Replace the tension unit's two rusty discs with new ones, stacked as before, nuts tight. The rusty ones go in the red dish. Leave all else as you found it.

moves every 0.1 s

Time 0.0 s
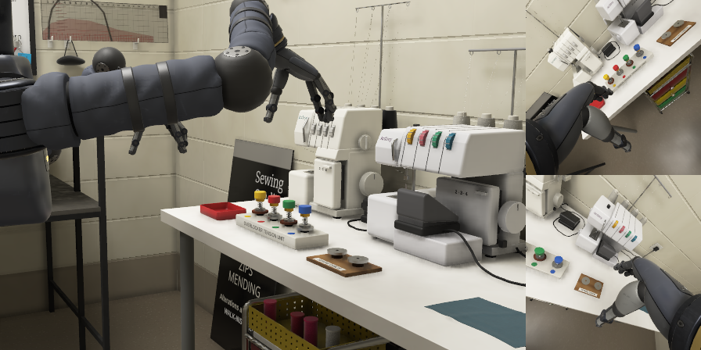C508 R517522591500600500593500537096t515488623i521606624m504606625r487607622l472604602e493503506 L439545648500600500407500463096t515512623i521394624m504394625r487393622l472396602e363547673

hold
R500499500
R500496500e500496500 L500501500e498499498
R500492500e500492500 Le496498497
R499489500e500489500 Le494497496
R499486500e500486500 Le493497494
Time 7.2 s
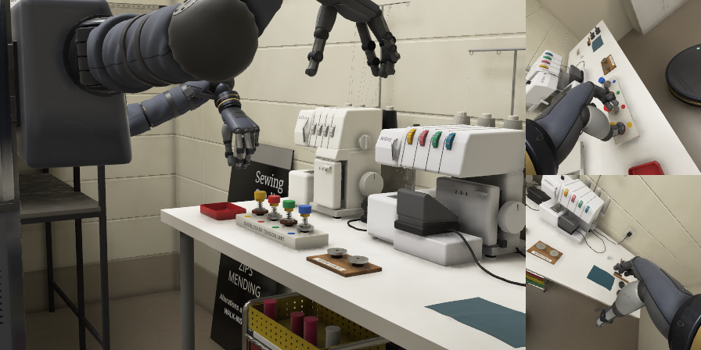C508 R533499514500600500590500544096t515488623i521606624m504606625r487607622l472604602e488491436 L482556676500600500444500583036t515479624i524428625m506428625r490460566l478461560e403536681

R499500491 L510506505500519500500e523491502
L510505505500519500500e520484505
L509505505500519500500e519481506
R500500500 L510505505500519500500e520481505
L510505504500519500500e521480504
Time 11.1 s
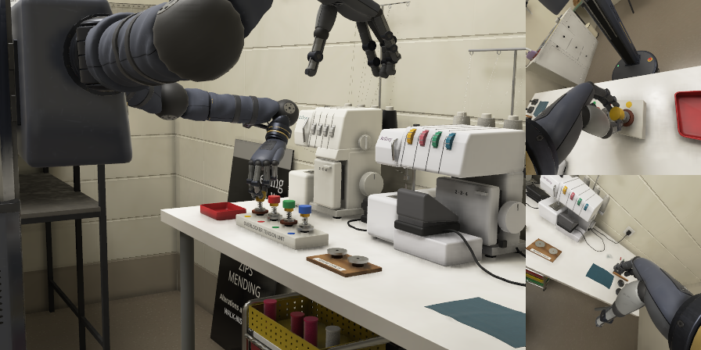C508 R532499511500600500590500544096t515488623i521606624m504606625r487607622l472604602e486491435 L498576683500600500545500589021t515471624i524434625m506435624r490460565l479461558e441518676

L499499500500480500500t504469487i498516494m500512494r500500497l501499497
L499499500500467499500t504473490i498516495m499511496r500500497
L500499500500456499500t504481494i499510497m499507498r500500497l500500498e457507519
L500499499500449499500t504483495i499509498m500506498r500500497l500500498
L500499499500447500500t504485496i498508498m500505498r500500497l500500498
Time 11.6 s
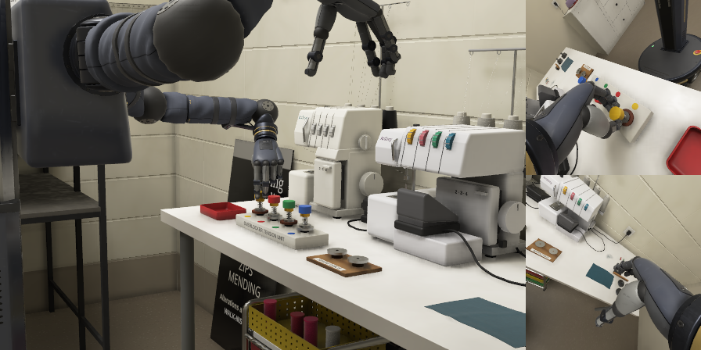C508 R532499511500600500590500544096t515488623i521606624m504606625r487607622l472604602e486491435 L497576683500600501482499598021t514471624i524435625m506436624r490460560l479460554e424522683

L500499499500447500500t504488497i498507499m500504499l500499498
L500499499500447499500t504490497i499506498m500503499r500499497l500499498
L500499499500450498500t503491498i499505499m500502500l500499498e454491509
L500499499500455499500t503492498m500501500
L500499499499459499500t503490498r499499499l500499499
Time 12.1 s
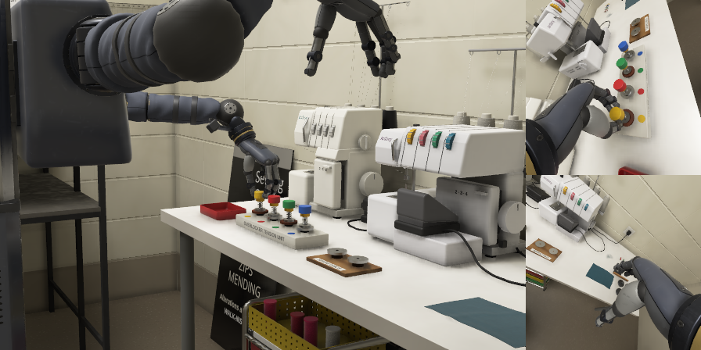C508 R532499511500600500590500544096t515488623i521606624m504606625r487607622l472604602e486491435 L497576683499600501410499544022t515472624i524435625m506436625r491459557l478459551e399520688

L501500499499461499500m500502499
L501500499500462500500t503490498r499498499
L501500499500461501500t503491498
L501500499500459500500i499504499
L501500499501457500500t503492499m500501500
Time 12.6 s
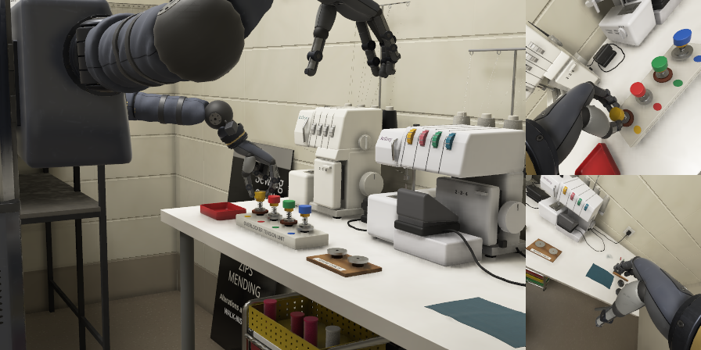C508 R532499511500600500590500544096t515488623i521606624m504606625r487607622l472604602e486491435 L497576683500600499404500473022t514472624i524435626m506436625r490457556l478458551e394519688

L501500499501453500500
L502500500501449500500r500500501
L502500500500447501500t504494498i500503499l501501501
L502500500500447501500t504495498m500500499r500501502l501501502
L502500500501446501500t503496499i500502499r500501502l501501502
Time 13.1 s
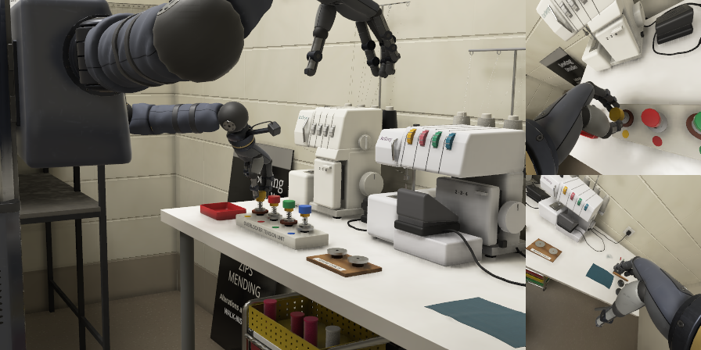C508 R532499511500600500590500544096t515488623i521606624m504606625r487607622l472604602e486491435 L497576683501600499463499407023t514473624i524435625m506435625r490458557l478459552e409531683

L502499500501446501500t504493499m500501500r500501502l500501502
L501499499500453501500t504487497i499505499m500503499e543506482
L501500499500462502500t504480494i499508498m500508497e536476499
L499499501501476502500i499509497m500510496r500499498l500499499e525469507
L499499501501489501500t501486496i499508498l501499498
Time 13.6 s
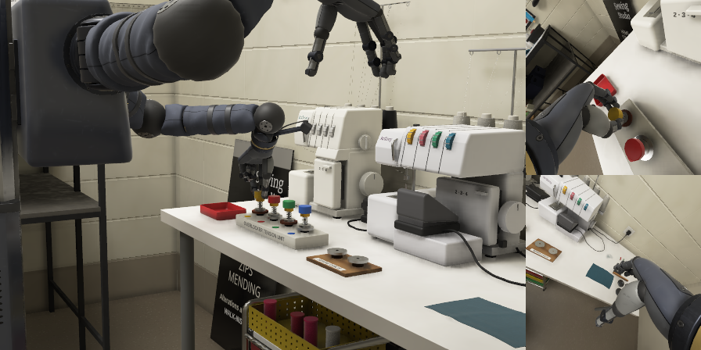C508 R532499511500600500590500543096t515488623i521606624m504606625r487607622l472604602e486491435 L498576683500600500536500407020t517470624i524436625m506434625r490458559l478459553e429529678

Lm500509497r500499498
Lt500490497i499504499m500506498r500499498l500499498
Lt500491498
L499499500t500492498i499503499m499505498
L499499500500501500500t500494499i499502500m500503499
L499499500500504500500t500498500i500501500m500501500
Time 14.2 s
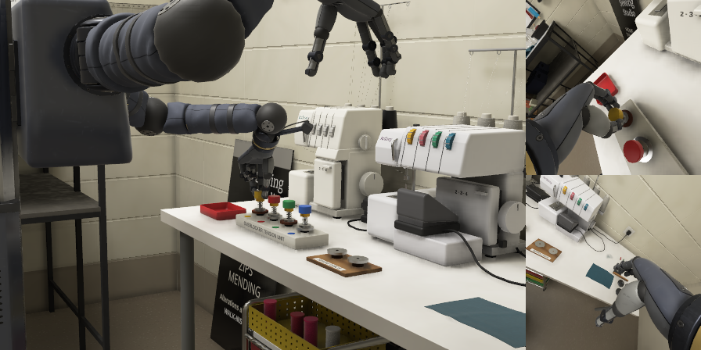C508 R532499511500600500590500544096t515488623i521606624m504606625r487607622l472604602e486491435 L498576683500600500538500407022t517471624i524436625m506434625r490457556l478458551e429528678

L499499500500509500500t500501500i500499500m500499500r500500501l500500501
L499499500500518500500t500502500i500498500m500498500
L499500500500529500500t499503500i500497500m500496500e478489513
L499500500500541500500i500497500
L499499500499548500500t500502500
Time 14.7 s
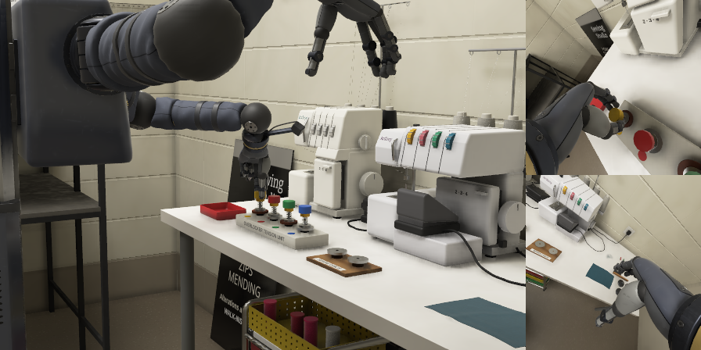C508 R532499511500600500590500544096t515488623i521606624m504606625r487607622l472604602e486491435 L498576683500600500496500400029t517475625i524432625m506430625r490457557l478458552e419524683

L499500500499551500500
L500500500500552500500t499501500i500498500r500502502l501502502
L500499499500552499500r500502504l500501503e461478511
L500499499499551499500r500500504l501502505
L500499500499547499500t499501500i500499500r500501503l500500503
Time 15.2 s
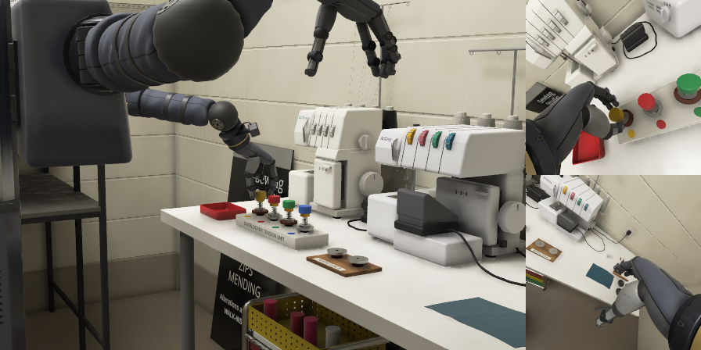C508 R532499511500600500590500544096t515488623i521606624m504606625r487607622l472604602e486491435 L497576683499600500416499446032t516476625i524430625m506429625r490459560l478459555e399515689

L500500500499544500500r500500502e486478505
L500499501500540499500r500500502l500500502e496474505
L501498502500535499500r500500502
L500499502499532499500r500500502
L500499501499533500500r500500502l501500501
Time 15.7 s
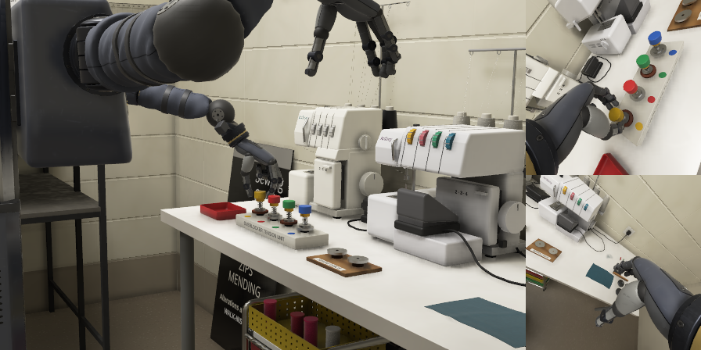C508 R532499511500600500590500544096t515488623i521606624m504606625r487607622l472604602e486491435 L497576683499600500401499514033t516477625i524429625m506429625r490459564l478460558e397507691

L500499501500534500500r500500502
L501500499500536499500l501501501e519503499
L500500499500541499500r500501501
L501499499500547500500l500501501
L500500499500551500500
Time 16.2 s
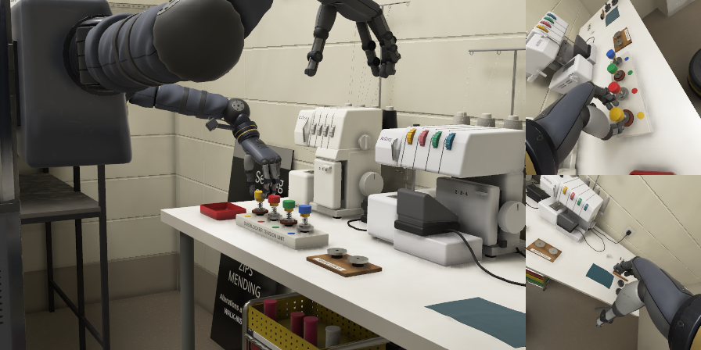C508 R532499511500600500590500544096t515488623i521606624m504606625r487607622l472604602e486491435 L497576683500600500435500576033t516477625i524429625m506429625r490460566l479461559e409510690

L500500500500552500500
L500500500500552500500e553502484
L500500499501552500500
L500499500501552500500
L500500500501552501500
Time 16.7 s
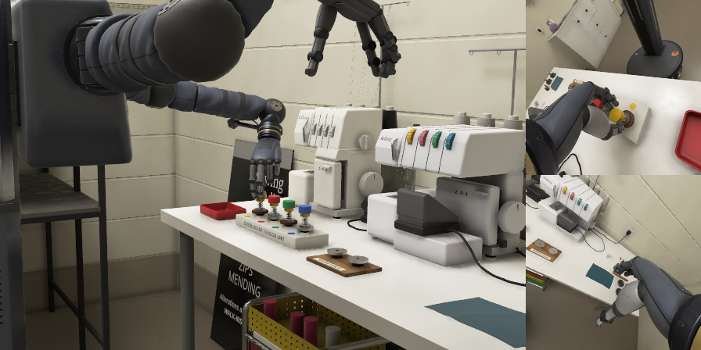C508 R532499511500600500590500543096t515488623i521606624m504606625r487607622l472604602e486491435 L497576683501600499525500597033t516477625i524429625m506429625r490460566l478461560e435512681

L500500500501552501500e539492477
L499500501502551501500
L499499501502545500500
L499500501501537500500
L500500501501524501500
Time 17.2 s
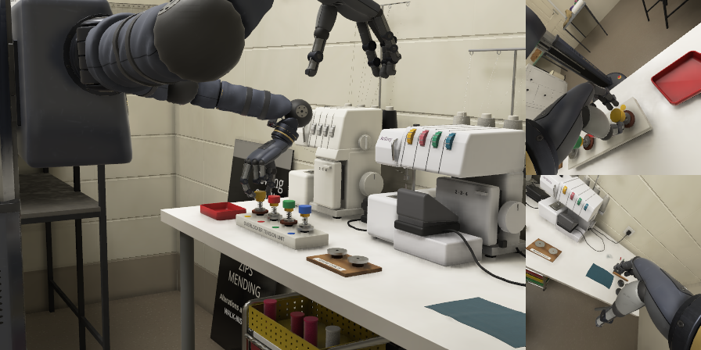C508 R532499511500600500590500544096t515488623i521606624m504606625r487607622l472604602e486491435 L497576683501600499590500544033t515477625i524429625m506429625r490460566l478461560e448509674

hold
L500500500500502500500
hold
Lt500497500i500502500m500502500
Lt500494500i500505500m500505500
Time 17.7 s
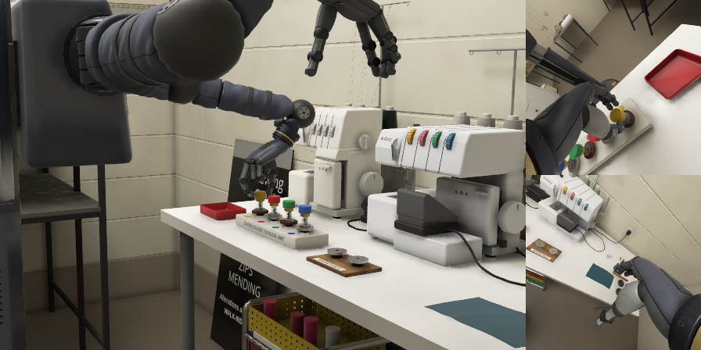C508 R532499511500600500590500544096t515488623i521606624m504606625r487607622l472604602e486491435 L497576683500600500593500536032t515477625i524430625m506430625r490460566l478461560e448509673

Li500505500m500505500
Lt500497499i500501500m500501500
Lt500487496i499503498m500503498r500500498l500500498
Lt501479493i499507497m500507496r500500497l501500497
Lt502473491i499511497m500510496r500500497
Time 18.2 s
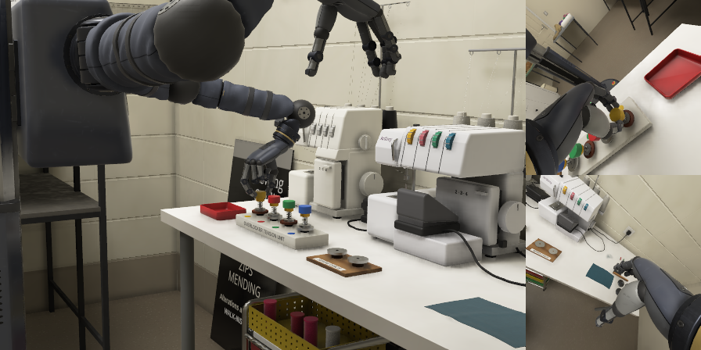C508 R532499511500600500590500543096t515488623i521606624m504606625r487607622l472604602e486491435 L497576683500600500593500536023t515473624i523435624m506435624r490460564l479461558e449509673

Lt504465485i498514495m499514494r500500497l501499497
Lt504464484i498515495m499515494r500500497
L498498499500491500500i498516495r500500497l501499498
L498498499500478500500t503467487i498514496m500513495r500500497l500500498
L498498499500464500500t502470489i498512497m500511496l500500498
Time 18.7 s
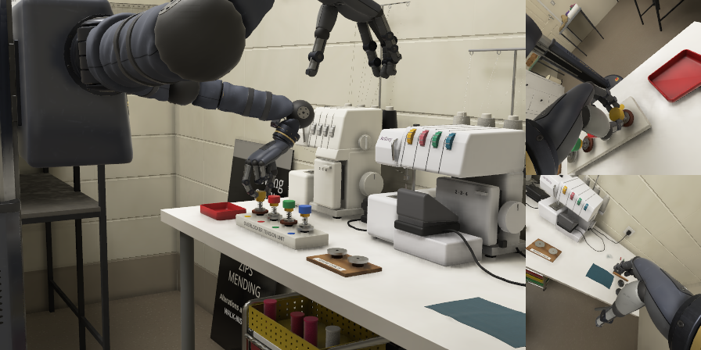C508 R533499511500600500590500543096t515488623i521606624m504606625r487607622l472604602e486491435 L497576683500600500589500545021t516472624i524436624m506436624r490460560l479460555e448510674

L498498499500454500500t502475491i498509497m500509497r500499497l500500498e482504512
L498499499500449500500t502480494i499506498m500506498l500499498
L499499499500447500500t502485496i499504499m500504499e463503522
L499499499499447500500t502489497i499502499m500503499r499499499l500499499
L499499499499447500500m500503499l500499499
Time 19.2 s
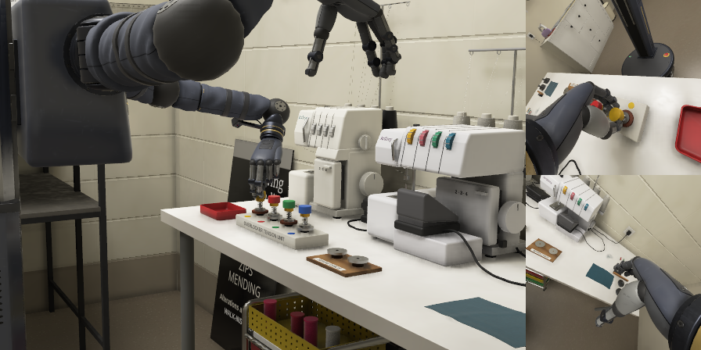C508 R532499511500600500590500544096t515488623i521606624m504606625r487607622l472604602e486491435 L497576683500600501514499599023t514473624i523436625m506435625r490459557l478459552e433512682

L499499500499447499500t503489498r500499499e444498521
L499499499500447499500t504484496i499505499m500506498r500498499
L499499499500447499500t504478493i499509497m500510496
L499499499499447499500t504477492i499510497
L499498499499452499500t504478493i499510497m499511496e462488506
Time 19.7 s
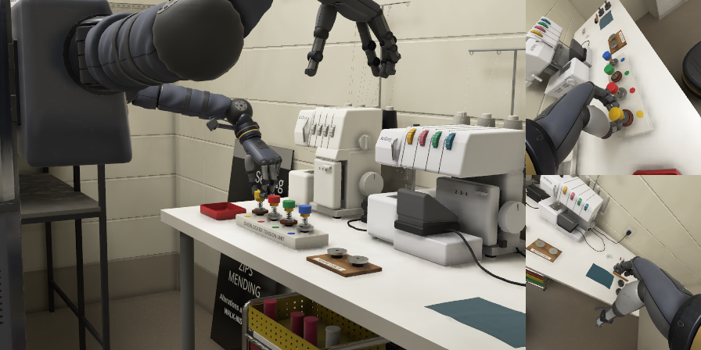C508 R532499511500600500590500544096t515488623i521606624m504606625r487607622l472604602e486491435 L497576683499600501433499574022t515471624i523435624m507434625r490457556l478458551e406510690

L499498499500460499500
L500499499500464499500t504479493
L500498499500466499500t503480494
L499498499499468500500t503481494i499509498m500510497
L499499499499468500500t503482495m500509497
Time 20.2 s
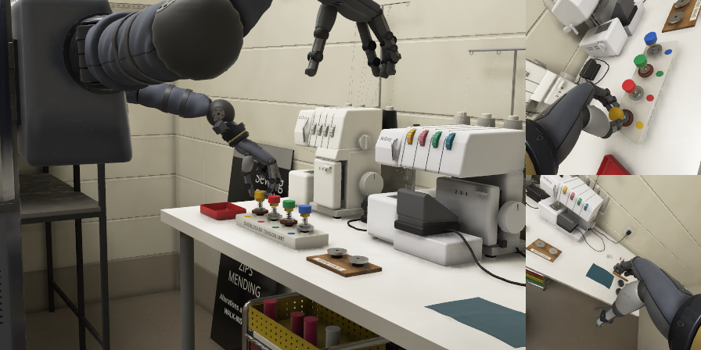C508 R532499511500600500590500543096t515488623i521606624m504606625r487607622l472604602e485491435 L497576683499600500400499507021t515471624i524435625m506434625r490457556l478458551e397505691

L500499499500467500500t503484495i499509498
L500499499501464500500t502485496i498508498m500509497
L500499500501462500500t502487496i498507498m500507497
L500499500500458500500t502488497m500506498
L500499500500452500500t502489497i499506498m500507498
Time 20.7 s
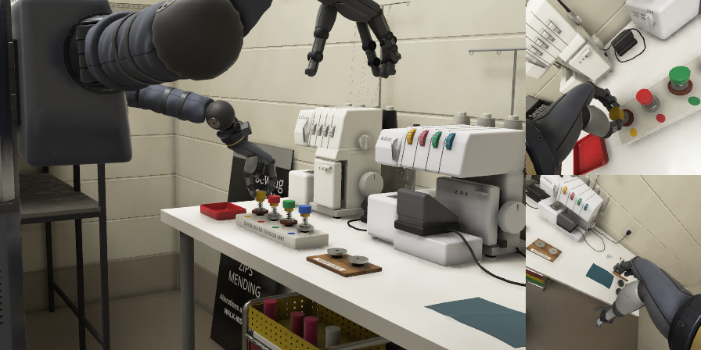C508 R532499511500600500590500543096t515488623i521606624m504606625r487607622l472604602e485491435 L497576683500600500413499450022t516471624i523435625m506434625r490457556l478458551e400509690

L500499500501448500500e536512495
L500499500501448500500t501488497
L500499500500448500500t500487496i499507498
L499499500500448500500t500486496
L499499500500453501500e537511485
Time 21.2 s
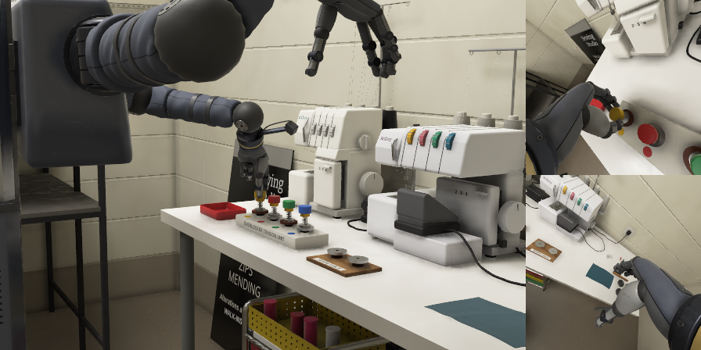C508 R532499511500600500590500544096t515488623i521606624m504606625r487607622l472604602e486491435 L497576683501600500500500400022t516472624i524435625m506435625r490457556l478458551e421517685

L499499500500461501500t501485496i499507498m500507497
L499498500500475501500
L498498500500489501500
hold
hold
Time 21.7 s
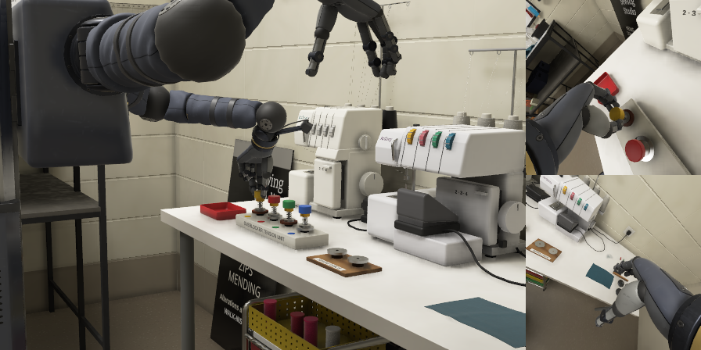C508 R532499511500600500590500544096t515488623i521606624m504606625r487607622l472604602e486491435 L497576683500600499539500408022t516472624i524435625m507435625r490457556l478458551e430520681

L499499500501504500500t500489497i499505499m499505498
L499499500501508500500t500497500i500501500m500501500
L499498500500517499500t500501500i500499500m500499500
L499499501500528500500t499502500i500498500m501498500
L499499501500539500500t499503500i500497500m500497500e470486515
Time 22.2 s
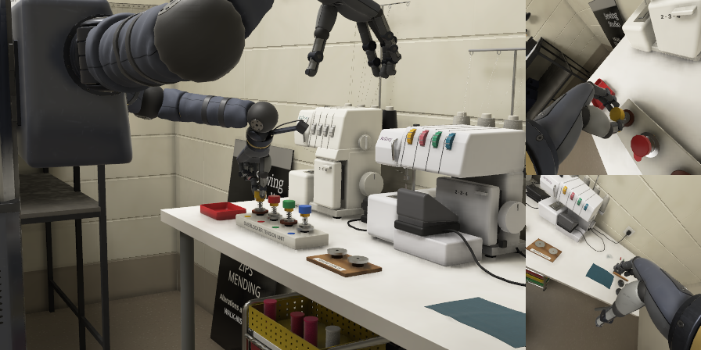C508 R532499511500600500590500544096t515488623i521606624m504606625r487607622l472604602e486491435 L497576683500600500522500402026t517474625i524433625m506434625r490457556l478458551e425518684

L499499500500547500500t499502500i500497500m500497500
L499500499499551500500i500499500
L500500499499552500500t500502500r500501501l500501501
L500500500500552499500t499501500i500499500m500499500r500501502e458483509
L499500500500552499500m500499500r500502506l501502505
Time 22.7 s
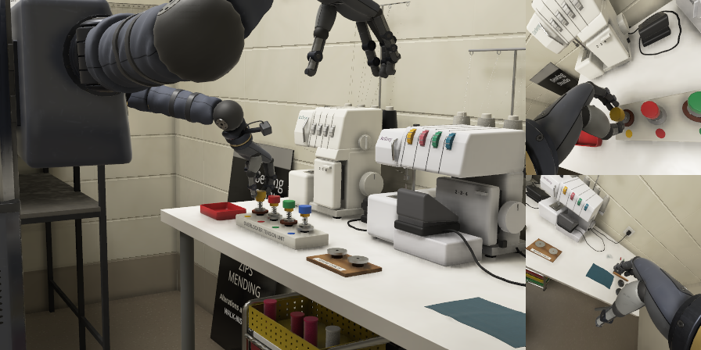C508 R532499511500600500590500544096t515488623i521606624m504606625r487607622l472604602e486491435 L497576683499600500431500428032t516477625i524431625m507430625r490458557l478459552e404510690

L500500500499547499500r500501504l501501504
L500500499499543500500r500501507e486481503
L500500500499539500500l501501503e496476503
L500499501500534499500r500501503
L500499501500531499500r500500502l500501502
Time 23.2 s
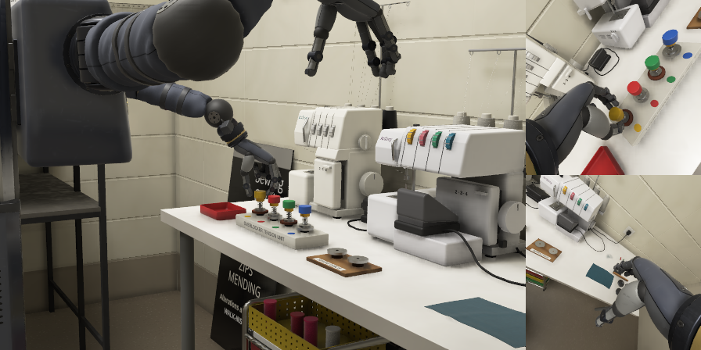C508 R532499511500600500590500543096t515488623i521606624m504606625r487607622l472604602e486491435 L497576683499600500400499496033t516477625i524430625m507430625r490460565l479461557e398501692

L500499501500530499500l500500502
L501499501500531500500e511499500
L500501500500533500500
L501499499499535499500
L500500499499541500500
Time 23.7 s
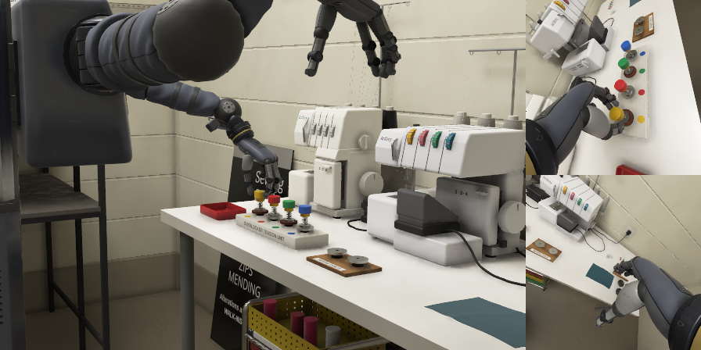C508 R532499511500600500590500544096t515488623i521606624m504606625r487607622l472604602e486491435 L497575683500600500415500553033t516477625i524430625m507430625r490460566l479461559e403503691

L500500499500547500500
L501500499500551500500e546507491
L501500500500552500500
L501499500500552500500
L499500500501552500500
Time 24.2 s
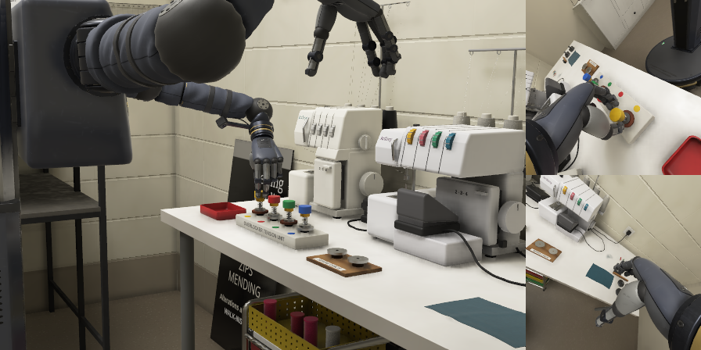C508 R532499511500600500590500544096t515488623i521606624m504606625r487607622l472604602e486492435 L497575683501600500481501598033t516477625i524430625m507430625r490460566l479461559e426508686

L499500500501552500500e549498477
L500500500501552501500
L500499501502552501500
L500500501502551500500
L500500501501544500500e517493488
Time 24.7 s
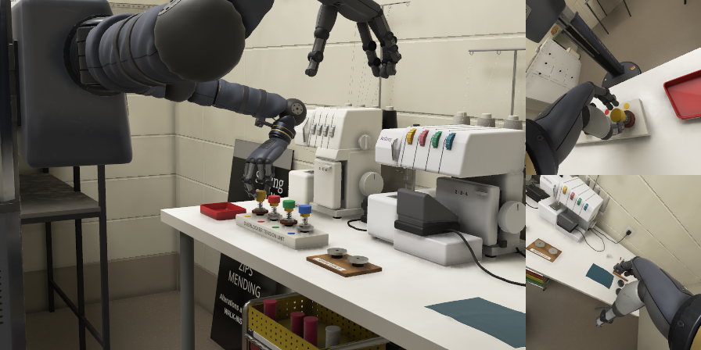C508 R532499511500600500590500544096t515488623i521606624m504606625r487607622l472604602e486491435 L497575683501600499576500565033t516477625i524430625m507430625r490460566l479461559e447508675

L499500501501535501500
L499499501501521501500
hold
hold
hold
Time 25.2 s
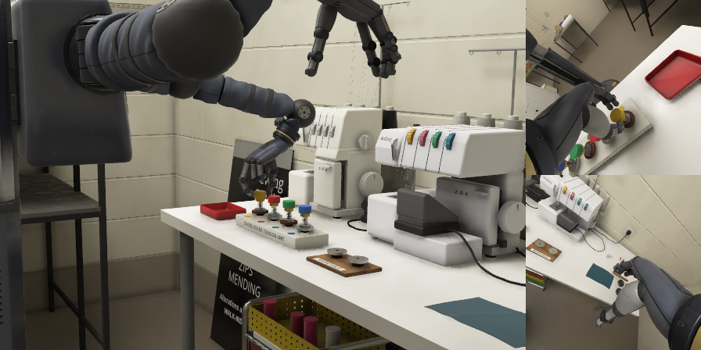C508 R532499511500600500590500543096t515488623i521606624m504606625r487607622l472604602e486491435 L497575683500600500593500536033t515477625i524430625m507430625r490460566l479461559e450506673

Lt499494499i500504500m500505500
hold
Lt500499500i500504500m500505500
L500500500t500495499i499501500m500501500
Lt501483495i499505498m499505497r500500498l500499498
Lt503471490i498511496m499511495r500500497l501500497
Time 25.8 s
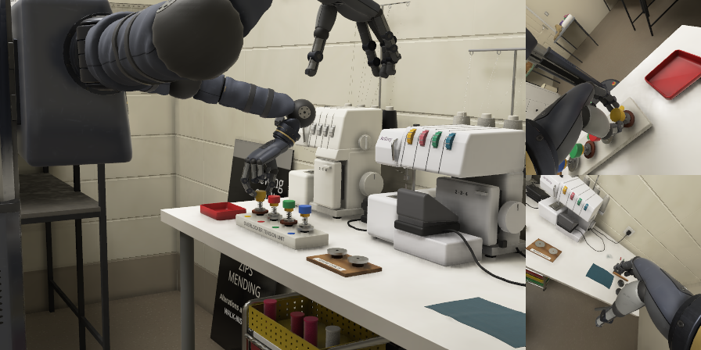C508 R532499511500600500590500543096t515488623i521606624m504606625r487607622l472604602e486491435 L497575683500600500593500537025t515474624i523434625m506435625r490460566l479461559e450506673

L499500500500494500500t503469489i498513496m499512495r500500497l501500497
L499499500500482500500t504466486i498515495m500514494r500500497l501499498
L498499499500469500500t504467486r500500497l500500498
L498499499500457500500t504470488i498513496m500513495r500500497l500500498e484503511
L498498500500450500500t503473490i499511497m499511496r500500497l500500498
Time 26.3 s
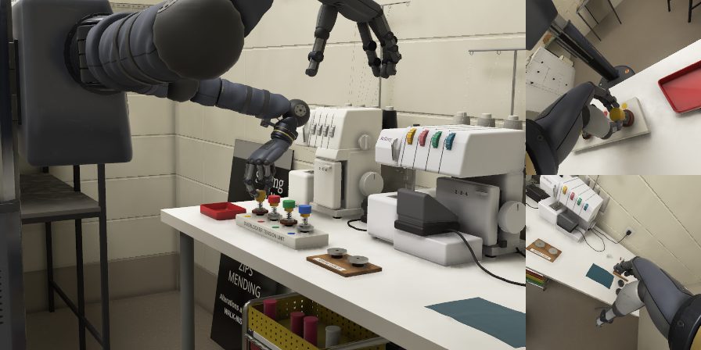C508 R533499511500600500590500544096t515488623i521606624m504606625r487607622l472604602e486491435 L497576683500600500570500571022t515472624i523435624m507436624r490460561l479461555e447507675

L498498500500447500500t503477493i499508498m499508497r500500497l500499498
L498499499500447500500t502481494i499507498m500507497l500499498e455502525
L499499499499447500500t503484495i499505498m500505498r500499498l500499498
L499499499499447499500t503487496e448495523
L499498499500447499500i499504499r499499498l500499499
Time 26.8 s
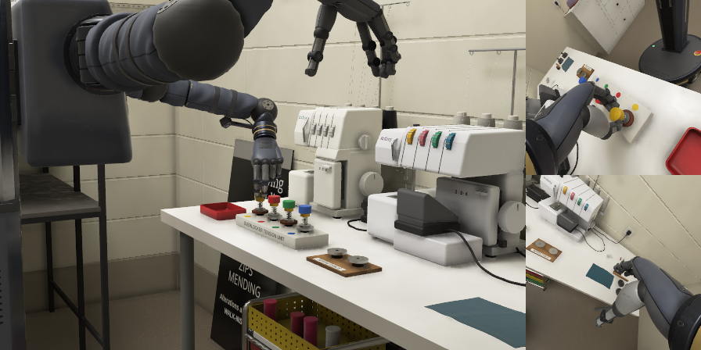C508 R532499511500600500590500544096t515488623i521606624m504606625r487607622l472604602e486491435 L497576683500600501481499598023t514472624i524435624m506435624r491459558l478459552e424508687

L499498499500447500500t503483495i499507498m500507497r499499499
L499499499499447499500t504476492i498511497m500511496
L499499499499451499500t504472490i498513496m499513495r500498499e461485507
L499498499499459499500m499513495e476477505
L500498499500466499500e486476503
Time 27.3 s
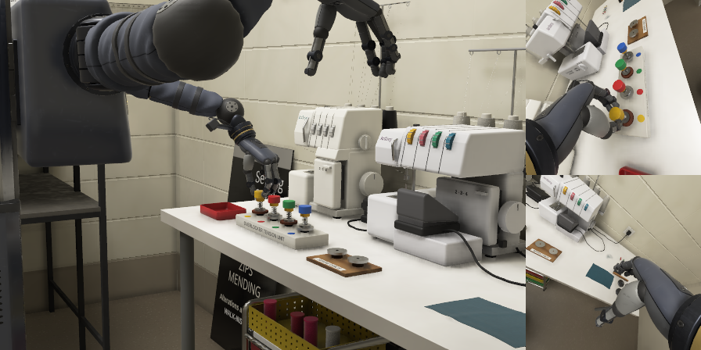C508 R532499511500600500590500544096t515488623i521606624m504606625r487607622l472604602e486491435 L497576683499600500415499553022t514471624i523435625m506435624r490457556l478459551e403501692

L500498499500469499500t504475491m500512495
L500498499500472499500t503477492i499511497m500511496
L500498499499473500500t503479493i499510497m500510496
L500498499499473500500t503481494m500509497
L500499499500472500500t503482495i498508498
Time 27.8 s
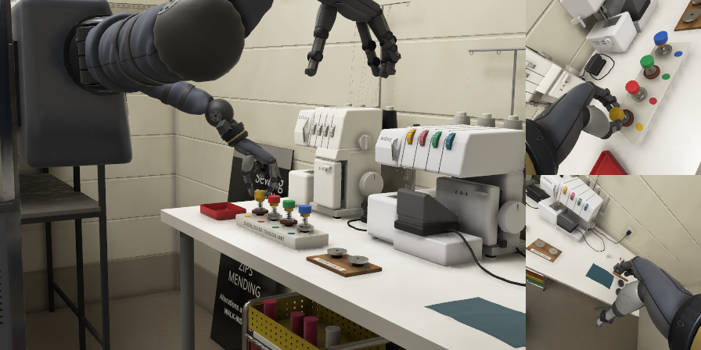C508 R532499511500600500590500544096t515488623i521606624m504606625r487607622l472604602e486491435 L497576683500600500400500497022t514471624i524435625m506435624r490457556l478459551e400495692

L499499499500469500500t503483495m500508497e503503499
L500499500500465500500t503484495
L500499500500462500500t503485496m500508497
L500499500500456500500e523506498
L500499500500450500500t502484495i499509497
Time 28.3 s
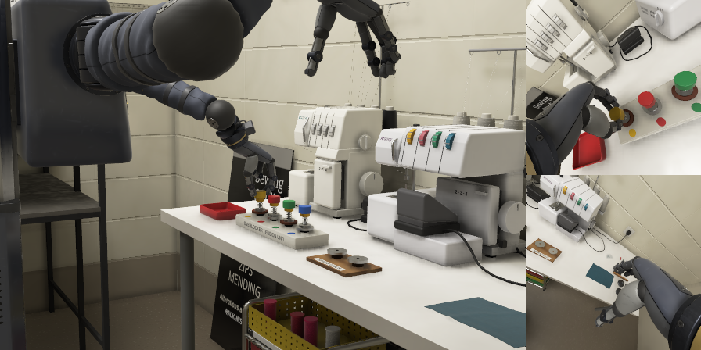C508 R532499511500600500590500543096t515488623i521606624m504606625r487607622l472604602e486491435 L497575683500600499418500443022t515471624i523434625m506434625r490457556l478459551e406498691

L500499500501448501500
L500499500501447501500e547506489
L500498500500447501500t501482494m500508497
L500498500500449501500t502480493i499510497m500509496
L499498500500456501500t502478493
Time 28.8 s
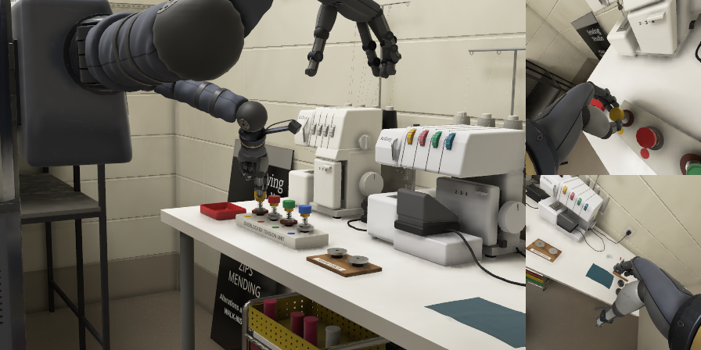C508 R532499511500600500590500543096t515488623i521606624m504606625r487607622l472604602e486491435 L497575683501600500508500400022t514472624i523435625m506435624r490457556l478459551e427502686

L499498500500467501500t503476492i499512497m500512496e524505489
L499498500500482501500
Lt503477492m499511496
Lt503479493i498510497m499510496
Lt503482494i498508497m499508497
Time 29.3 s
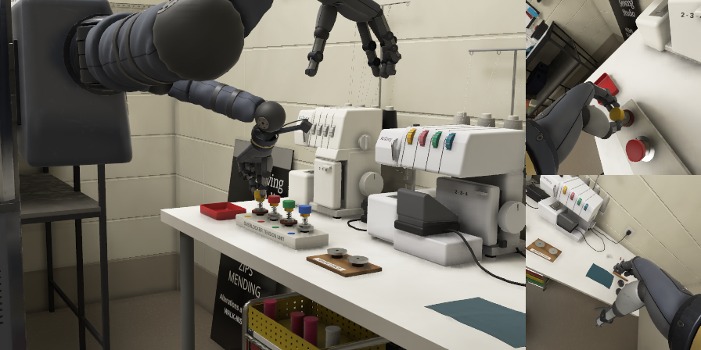C508 R532499511500600500590500543096t515488623i521606624m504606625r487607622l472604602e486491435 L497575683500600500538500407022t515472624i524435625m506435625r490457556l478459551e434504683

Lt502488497i499505498m500505498
L499499500500502500500t500496500i500502500m500502500
L499499500500507500500t499501500i501500500m500499500
L499499500500518500500t499502500i500498500m500498500
L499499500500528500500t499503500i500497500m500497500
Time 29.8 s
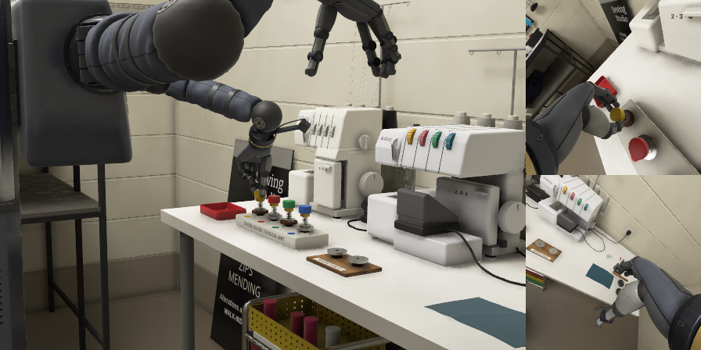C508 R532499511500600500590500544096t515488623i521606624m504606625r487607622l472604602e486491435 L497575683500600500525500403026t515475625i524433625m506434625r490457556l478459551e431503685

L499500500500539500500i500497500m500496500e472491512
L500500500500548500500
L500500500500551500500t500501500r500500503l501502502
L499500500500551500500i499499500r500502506l501502505e458492510
L499500500500552500500t501501500r500501504l500502505
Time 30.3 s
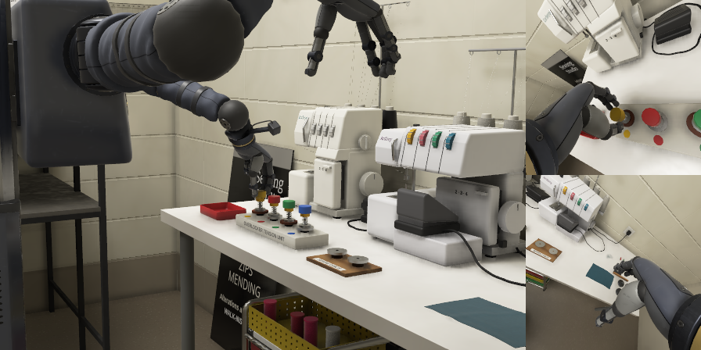C508 R532499511500600500590500544096t515488623i521606624m504606625r487607622l472604602e486491435 L497575683499600500444500417032t514476625i524430625m506430625r490458559l479460553e412499691

L500500500499550499500r500502505
L500500500499544499500r500501504l500500502e476491503
L500500500499538499500r500502503l501500502
L500500500499534500500r500500502
Re500500500 L500500501500530500500r500500502l500500502e499490500
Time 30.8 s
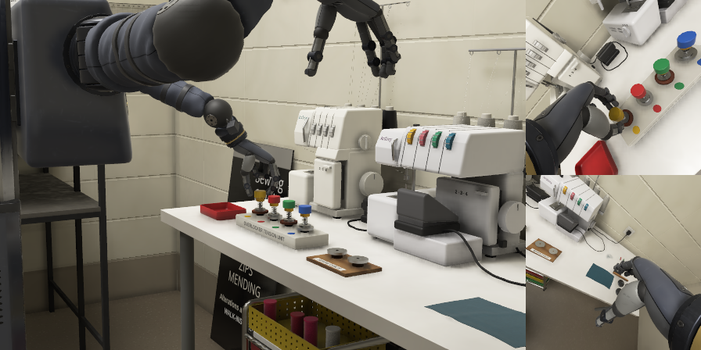C508 R532499511500600500590500544096t515488623i521606624m504606625r487607622l472604602e486491435 L497575683499600499402499481033t515477625i523430625m506430625r490460565l479461558e401494692

L500499501500526499500l500500502
L500499501500525499500
L500500501500525500500e501510501
L500500500500527500500
L499501499500530500500
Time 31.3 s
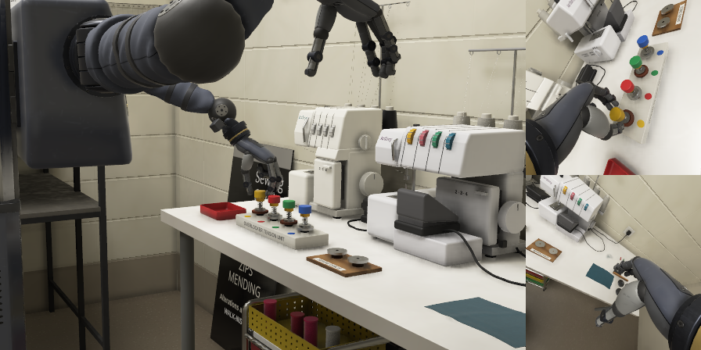C508 R532499511500600500590500544096t515488623i521606624m504606625r487607622l472604602e486492435 L497575683500600500403500524033t515477625i523430625m506430625r490460566l479461560e402496692

L500499499500531500500
L500500499500537500500
L501500500500545500500
L501500500500550500500e541510491
L500500500500551500500
